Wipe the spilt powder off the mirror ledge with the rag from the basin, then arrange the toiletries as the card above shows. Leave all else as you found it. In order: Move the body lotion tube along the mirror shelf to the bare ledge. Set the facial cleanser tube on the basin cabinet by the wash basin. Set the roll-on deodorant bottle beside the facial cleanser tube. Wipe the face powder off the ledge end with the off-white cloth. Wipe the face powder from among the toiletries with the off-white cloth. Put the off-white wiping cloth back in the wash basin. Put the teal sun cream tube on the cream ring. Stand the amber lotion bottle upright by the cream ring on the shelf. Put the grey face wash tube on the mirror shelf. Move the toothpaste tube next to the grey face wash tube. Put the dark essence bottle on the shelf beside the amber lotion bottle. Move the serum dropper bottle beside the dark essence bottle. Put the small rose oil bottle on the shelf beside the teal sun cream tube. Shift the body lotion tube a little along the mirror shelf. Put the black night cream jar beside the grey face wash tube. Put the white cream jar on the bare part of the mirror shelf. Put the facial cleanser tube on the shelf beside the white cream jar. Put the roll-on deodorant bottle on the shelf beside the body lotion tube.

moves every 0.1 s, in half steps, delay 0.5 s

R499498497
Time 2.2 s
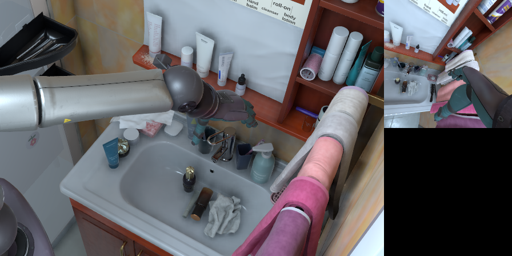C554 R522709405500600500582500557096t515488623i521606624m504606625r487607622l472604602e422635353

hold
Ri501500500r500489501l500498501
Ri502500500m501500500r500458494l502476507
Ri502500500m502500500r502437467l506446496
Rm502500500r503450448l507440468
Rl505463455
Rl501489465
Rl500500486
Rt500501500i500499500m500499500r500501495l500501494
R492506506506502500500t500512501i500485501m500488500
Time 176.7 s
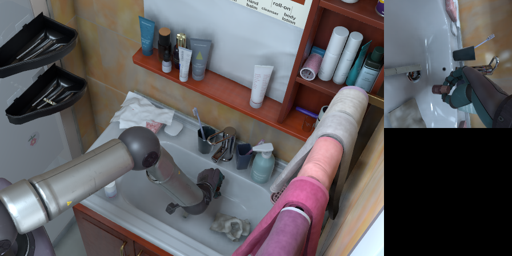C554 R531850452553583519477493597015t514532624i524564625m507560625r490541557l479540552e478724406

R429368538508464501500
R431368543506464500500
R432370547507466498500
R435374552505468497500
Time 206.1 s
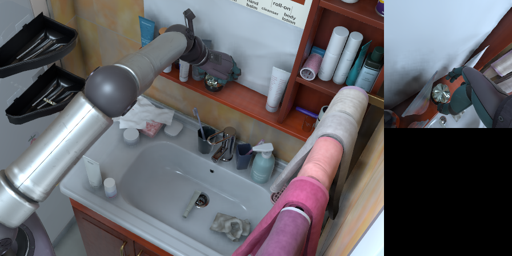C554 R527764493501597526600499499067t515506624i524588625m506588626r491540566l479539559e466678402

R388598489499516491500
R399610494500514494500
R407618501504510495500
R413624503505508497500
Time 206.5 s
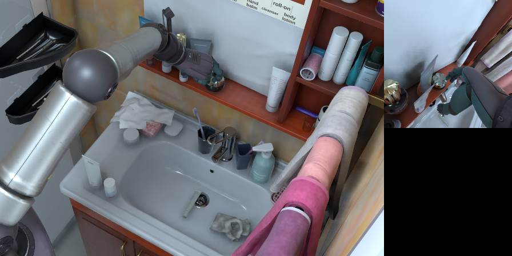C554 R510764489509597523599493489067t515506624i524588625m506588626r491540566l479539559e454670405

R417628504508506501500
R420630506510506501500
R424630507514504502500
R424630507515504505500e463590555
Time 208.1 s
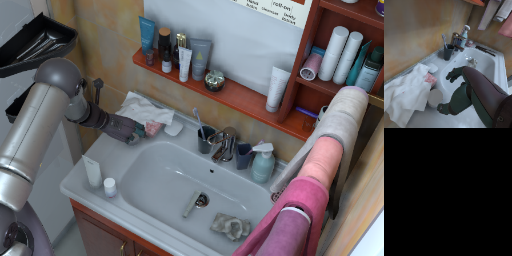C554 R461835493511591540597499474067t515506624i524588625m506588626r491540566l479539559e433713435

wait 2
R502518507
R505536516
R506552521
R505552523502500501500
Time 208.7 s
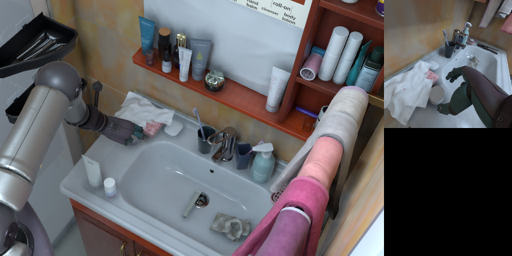C554 R460836493511591541597500474067t515506624i524588625m506588626r491540566l479539559e433713435

R506548521
R505542516
R503528509
hold
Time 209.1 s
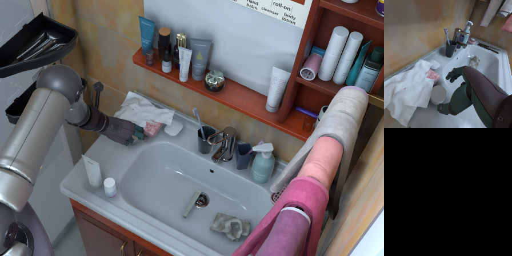C554 R461841496511591540597500474067t515506624i524588625m506588626r491540566l479539559e433719435

R500504500
hold
hold
hold
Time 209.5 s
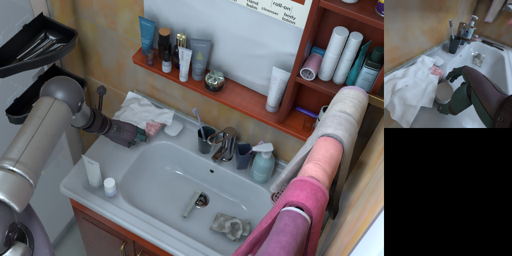C554 R462848499511591541597500474067t515506624i524588625m506588626r491540566l479539559e433728435

Rt500505500i500495500m500495500
hold
Rt500505500i500495500m500495500
Rt500504500i500495500m500495500
Rt500504500i500495500m500495500
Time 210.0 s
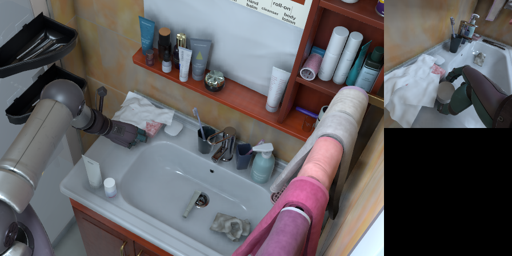C554 R462849499511591541597500474067t515506624i524588625m506588626r491540566l479539559e433729435

Rt500504500i500495500m500495500
Rt500504500i500495500m500494500
Rt500499500i500495500m500498500
Rt500504500i500499500m500498499
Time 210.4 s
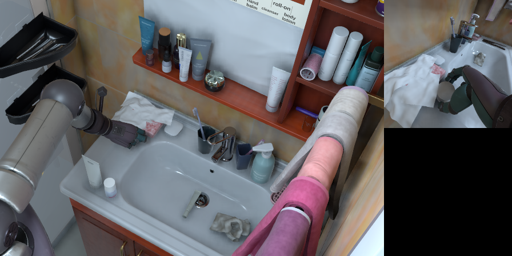C554 R462849499511591541597500474056t515511624i524582625m506582626r491540566l479539559e433729435

Rt501512498i499497499m500496498r499500498l500501498
Rt501519497i499494499m500493498r500500497l500500497
Ri499492499m500492498r500500497l501500497
R499496497t501517498i499490499m500490498r500500497l501500497
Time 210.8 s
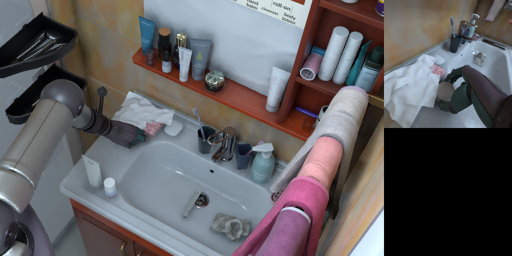C554 R462849499511591541597500474049t515513625i524577626m506577626r491540566l479539559e433729435

R500486494r500500497
R501472485498498499500t501517497r500500497l500500498
R512450470492494498500t501518497r500500497l500500498
R527432456486490498500
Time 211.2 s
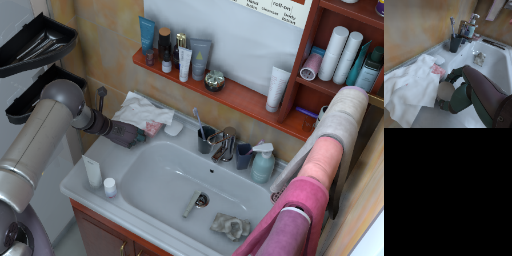C554 R462849499511591541597500474047t515516624i524577625m506578625r490540563l479539557e433729435

R546410443482488498500r500501498l500501498e532394485
R558394437478486497500
R569382436478486497500
R572378439478484497500r499501498l500501499
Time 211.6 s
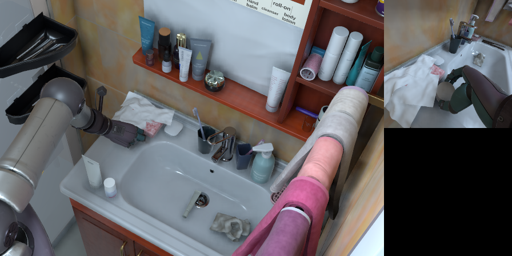C554 R462846498511591540597500475046t515515624i524576625m506577625r491540560l479539554e433725435

R575376442480486498500
R579374446482486498500
R580374448485486499500r500502499l500501500
R583374451487486500500
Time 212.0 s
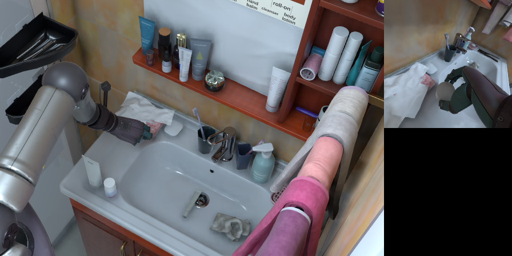C554 R470831489510595531598496483046t515515624i524576626m506577625r491541558l479540552e439707432

R584376454491486501500
R588378457494488500500
R592378463496488501500
R597380468499490502500
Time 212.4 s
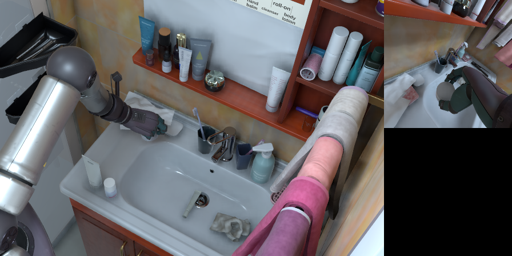C554 R482812480509597522599493491046t515515624i524576626m506577625r490542556l478541551e446688423

R604384477503492503500
R611390483507492504500
R617400496511494504500
R623412509515496505500
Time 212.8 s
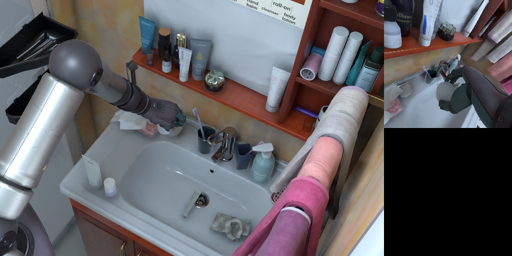C554 R496793474507598518600493498046t515515624i524576626m506577625r490543556l478542551e451674411

R627430529522498505500e559524460
R626452541525500506500e564546477
R609474546526502504500
R586490540522504503500
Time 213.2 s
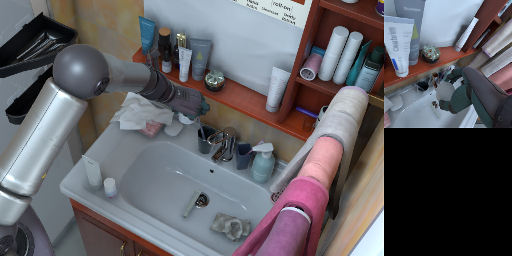C554 R512776472504598521600496503046t515515624i524576626m506577625r490543556l478542551e458666399

R552498527
hold
hold
hold
